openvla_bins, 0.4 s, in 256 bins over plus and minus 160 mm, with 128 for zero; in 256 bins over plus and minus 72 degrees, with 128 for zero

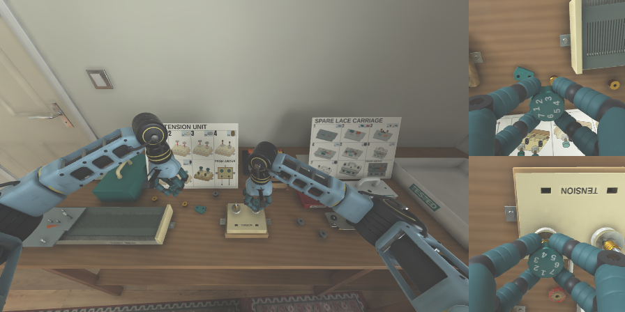R 80 171 573, 0 76 64, -100 0 0, 6, tips 19 -12 131, 19 10 130, -19 13 130, -19 -14 130. L -201 106 515, 0 77 64, -99 -7 10, 9, tips 19 13 131, 19 -13 130, -19 -13 131, -19 15 131. Base. Head 0 40. Camera 597, 0 -76 -65

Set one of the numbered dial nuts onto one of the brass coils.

128 128 128 128 131 131 0 128 128 128 128 131 129 128 131 129 128 126 129 128 128 128 128 128 128 0 128 128 128 128 128 128 128 128 128 128 128 128 128 128 128 128 128
